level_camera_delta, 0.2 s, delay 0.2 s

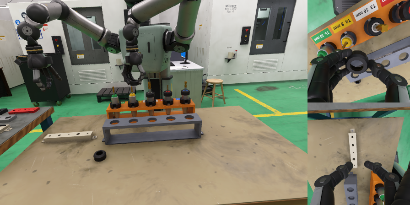R -507 182 730, 1 100 -1, -10 1 100, 23, tips 0 -21 145, 23 103 129, 0 20 147, -23 103 129. L -107 201 836, 0 100 0, 88 0 -47, 42, tips 0 27 144, 23 -22 145, 0 -33 147, -23 -24 146. Base. Camera 450, -2 36 93, 100 5 0

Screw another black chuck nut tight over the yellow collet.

R500500500t500500500i500500500m500500500r500500500 L474516538501478500485t500479493i500506499m500521495r500510498 B500500500
